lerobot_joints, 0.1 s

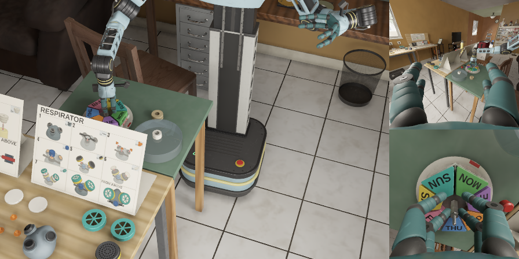R joints 26 38 -28 70 45 -83 -15, 489 -375 71, 0 0 -100, 92 39 0, 26, tips 19 -21 131, 19 21 131, -19 14 133, -19 -13 133. L joints -25 18 67 125 127 -97 33, 289 350 441, 58 -81 -7, -81 -58 -2, 112, tips 19 66 131, 19 -66 131, -19 -66 131, -19 66 131. Torso joints 809. Base. Camera 1819 370 1451, -67 -20 -71, -28 96 0
{"right_j1.pos": 26.1, "right_j2.pos": 38.3, "right_j3.pos": -27.9, "right_j4.pos": 69.9, "right_j5.pos": 44.6, "right_j6.pos": -83.2, "right_j7.pos": -15.1, "right_grip.pos": 23, "right_thumb_x.pos": 18.5, "right_thumb_y.pos": -20.8, "right_thumb_z.pos": 131.3, "right_index_x.pos": 18.6, "right_index_y.pos": 20.9, "right_index_z.pos": 131.0, "right_middle_x.pos": -18.6, "right_middle_y.pos": 13.7, "right_middle_z.pos": 132.9, "right_ring_x.pos": -18.6, "right_ring_y.pos": -13.1, "right_ring_z.pos": 132.9, "left_j1.pos": -25.1, "left_j2.pos": 17.5, "left_j3.pos": 66.6, "left_j4.pos": 125.4, "left_j5.pos": 126.8, "left_j6.pos": -96.6, "left_j7.pos": 33.1, "left_grip.pos": 100, "left_thumb_x.pos": 18.6, "left_thumb_y.pos": 66.1, "left_thumb_z.pos": 131.0, "left_index_x.pos": 18.6, "left_index_y.pos": -66.2, "left_index_z.pos": 131.0, "left_middle_x.pos": -18.6, "left_middle_y.pos": -66.2, "left_middle_z.pos": 131.0, "left_ring_x.pos": -18.6, "left_ring_y.pos": 66.2, "left_ring_z.pos": 131.0, "t1.pos": 808.9, "forward.pos": 0.0, "left.pos": 0.0, "turn_left.pos": 0.0}

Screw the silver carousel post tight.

{"right_j1.pos": 27.1, "right_j2.pos": 32.9, "right_j3.pos": -21.9, "right_j4.pos": 65.5, "right_j5.pos": 38.2, "right_j6.pos": -84.4, "right_j7.pos": 19.7, "right_grip.pos": 23, "right_thumb_x.pos": 18.5, "right_thumb_y.pos": -21.6, "right_thumb_z.pos": 131.3, "right_index_x.pos": 18.6, "right_index_y.pos": 21.0, "right_index_z.pos": 130.9, "right_middle_x.pos": -18.6, "right_middle_y.pos": 2.5, "right_middle_z.pos": 129.1, "right_ring_x.pos": -18.6, "right_ring_y.pos": -1.6, "right_ring_z.pos": 128.8, "left_j1.pos": -25.1, "left_j2.pos": 17.6, "left_j3.pos": 66.5, "left_j4.pos": 125.5, "left_j5.pos": 126.8, "left_j6.pos": -96.5, "left_j7.pos": 33.2, "left_grip.pos": 100, "left_thumb_x.pos": 18.6, "left_thumb_y.pos": 66.1, "left_thumb_z.pos": 131.0, "left_index_x.pos": 18.6, "left_index_y.pos": -66.2, "left_index_z.pos": 131.0, "left_middle_x.pos": -18.6, "left_middle_y.pos": -66.2, "left_middle_z.pos": 131.0, "left_ring_x.pos": -18.6, "left_ring_y.pos": 66.2, "left_ring_z.pos": 131.0, "t1.pos": 808.8, "forward.pos": 0.0, "left.pos": -0.2, "turn_left.pos": 0.0}
